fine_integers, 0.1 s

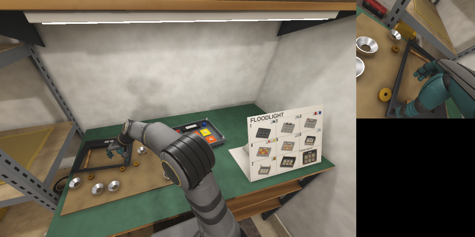R 481 273 78, 0 0 -100, 49 87 0, 67, tips 12 -1 105, 18 79 105, 3 79 105. Base. Camera 22 132 619, 75 -25 -62, -31 -95 0
48143,27294,7814,-7903,-30396,25,6693,1240,-73,10461,1762,7881,10549,339,7879,10538,0,0,0

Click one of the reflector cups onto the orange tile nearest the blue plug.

46564,35786,7758,-8004,-30379,-8,6691,1258,-66,10488,1758,7907,10545,340,7880,10594,8,0,1
